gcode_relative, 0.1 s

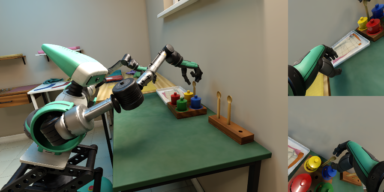R 774 6 947, 21 1 -98, 98 1 21, 29, tips 15 25 124, 24 68 125, 7 69 125, -10 41 66, -22 39 59. L 587 284 902, 18 0 -98, -98 5 -18, 41, tips 14 -19 124, 21 -75 125, 4 -75 126, -13 -75 122, -28 -77 109. Base. Camera 397 -838 1189, 12 94 -31, 98 -16 -11

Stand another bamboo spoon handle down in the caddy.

T1 G91 G1 X2.2 Y-14.0 Z7.4 A0.2 B0.0 C0.0 S27.4
T1 M100 (middle) 0.0 -1.5 0.0
T2 G91 G1 X0.0 Y0.0 Z0.0 A0.0 B0.0 C0.0 S41.1
